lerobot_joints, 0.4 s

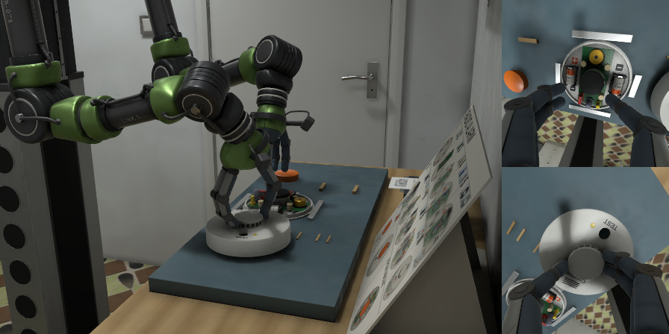R joints 3 -3 108 31 -78 130, 487 -191 84, 1 0 -100, -68 -74 -1, 47, tips 0 -32 146, 12 32 147, -12 32 147. L joints -26 11 96 25 -94 122, 478 -2 103, -2 20 -98, 1 -98 -20, 58, tips 0 38 145, 12 -37 147, -12 -37 147. Torso joints 761. Base. Camera 798 -1022 431, -33 90 -28, 94 33 -3
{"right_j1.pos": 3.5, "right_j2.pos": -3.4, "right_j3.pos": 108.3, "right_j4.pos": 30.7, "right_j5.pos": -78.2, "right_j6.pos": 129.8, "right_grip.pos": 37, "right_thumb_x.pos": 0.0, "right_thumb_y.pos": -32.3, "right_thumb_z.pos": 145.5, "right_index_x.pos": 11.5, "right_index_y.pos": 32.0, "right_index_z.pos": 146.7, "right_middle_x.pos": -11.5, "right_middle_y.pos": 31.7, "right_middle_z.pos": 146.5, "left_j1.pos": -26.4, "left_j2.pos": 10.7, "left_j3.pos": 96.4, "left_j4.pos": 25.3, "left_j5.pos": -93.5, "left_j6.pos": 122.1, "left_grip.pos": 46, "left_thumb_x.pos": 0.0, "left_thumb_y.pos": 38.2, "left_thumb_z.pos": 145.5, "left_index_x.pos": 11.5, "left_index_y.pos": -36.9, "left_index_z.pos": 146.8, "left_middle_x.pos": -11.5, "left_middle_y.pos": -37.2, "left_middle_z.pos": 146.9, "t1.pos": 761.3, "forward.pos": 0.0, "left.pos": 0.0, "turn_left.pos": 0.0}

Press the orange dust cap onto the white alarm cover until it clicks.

{"right_j1.pos": 2.1, "right_j2.pos": 3.3, "right_j3.pos": 103.6, "right_j4.pos": 41.3, "right_j5.pos": -100.7, "right_j6.pos": 102.7, "right_grip.pos": 26, "right_thumb_x.pos": 0.0, "right_thumb_y.pos": -26.5, "right_thumb_z.pos": 144.0, "right_index_x.pos": 11.5, "right_index_y.pos": 26.4, "right_index_z.pos": 146.1, "right_middle_x.pos": -11.5, "right_middle_y.pos": 26.1, "right_middle_z.pos": 145.7, "left_j1.pos": -7.5, "left_j2.pos": 0.3, "left_j3.pos": 104.8, "left_j4.pos": 35.4, "left_j5.pos": -98.0, "left_j6.pos": 105.1, "left_grip.pos": 51, "left_thumb_x.pos": 0.0, "left_thumb_y.pos": 41.3, "left_thumb_z.pos": 145.4, "left_index_x.pos": 11.5, "left_index_y.pos": -40.8, "left_index_z.pos": 146.6, "left_middle_x.pos": -11.5, "left_middle_y.pos": -40.1, "left_middle_z.pos": 146.7, "t1.pos": 761.3, "forward.pos": 0.2, "left.pos": 0.0, "turn_left.pos": 0.0}
